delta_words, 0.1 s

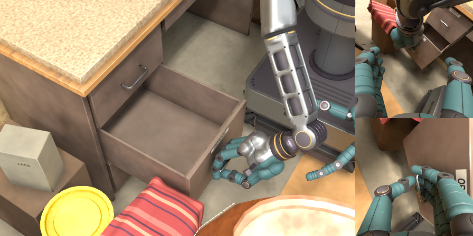R 119 1336 803, -64 76 13, -54 -57 62, 0, tips 0 -9 227, 37 3 229, 0 16 236, -37 15 234. L 376 1212 842, -95 30 1, -14 -49 86, 202, tips 0 120 232, 37 -117 234, 0 -117 234, -37 -117 234. Camera 1696, -2 79 61, 100 3 0

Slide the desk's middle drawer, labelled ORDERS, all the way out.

R away 1 tipaway 0 open 14t500489504i500515505m500507500r500506500 L right 0
